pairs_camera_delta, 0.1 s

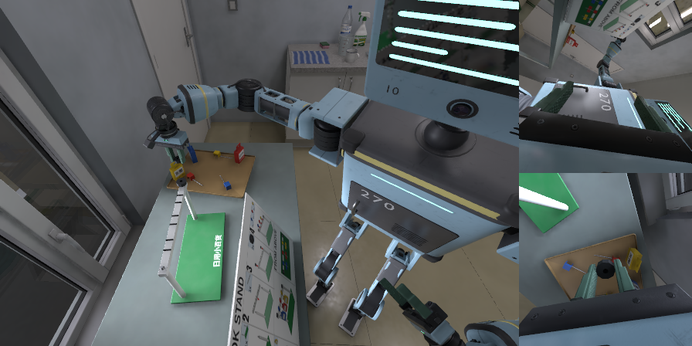R -311 -54 894, 2 70 71, -97 -15 18, 31. L 343 291 599, -63 -70 33, -15 -31 -94, 110. Base. Camera 773, -3 -71 -71

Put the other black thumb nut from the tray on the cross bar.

R: position x=-2 y=+25 z=-41 rotation rx=-0.6 ry=-15.9 rz=-15.9 grip=-30 | L: position x=+0 y=+0 z=+0 | base forward=+0 left=+0 turn_left=+0.0
